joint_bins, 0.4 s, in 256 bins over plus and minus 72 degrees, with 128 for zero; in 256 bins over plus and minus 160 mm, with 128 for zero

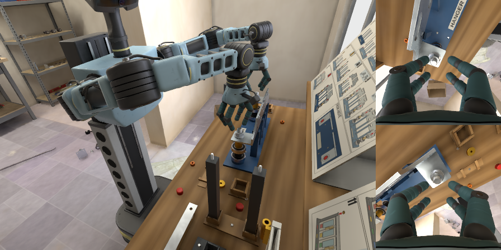R joints 111 12 -101 81 -69 87 11, 478 3 169, 0 -1 -100, -57 -82 0, 35, tips 18 -25 131, 19 26 131, -19 25 131, -19 -25 131. L joints 103 57 -90 96 -82 100 -120, 490 288 182, 0 1 -100, -94 -35 0, 33, tips 19 25 131, 19 -25 131, -19 -24 131, -19 24 130. Torso joints 620. Base. Camera 616 -557 543, -42 73 -55, 89 44 -10

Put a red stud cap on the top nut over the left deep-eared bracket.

136 142 133 162 132 126 146 79 128 128 128 128 128 128 128 128 128 128 128 128 133 113 124 133 139 126 228 74 128 128 128 128 128 128 128 128 128 128 128 128 128 128 128 128
